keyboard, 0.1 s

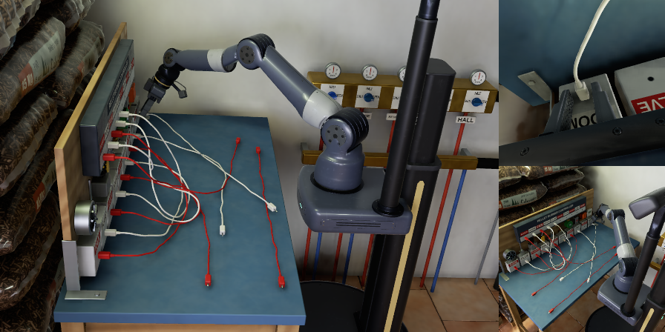R -319 837 1939, -50 87 -3, 5 0 -100, 28. Base. Camera 900, 3 47 88, 100 -6 0

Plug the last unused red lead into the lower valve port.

> d2 r2
